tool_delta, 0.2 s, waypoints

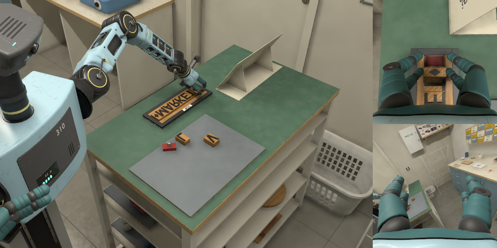R -192 481 305, 89 10 45, 39 34 -85, 112, tips 19 -66 131, 19 66 131, -19 66 131, -19 -66 131. L 41 989 1380, 39 83 41, 73 -1 -68, 44, tips 18 30 131, 19 -30 131, -19 -31 132, -19 31 132. Base. Camera 1032, 0 66 75, 100 0 0

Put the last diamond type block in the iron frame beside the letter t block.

R500500500 L498500501500500500501t500500500i500500500m500510498r500491499 B500500500
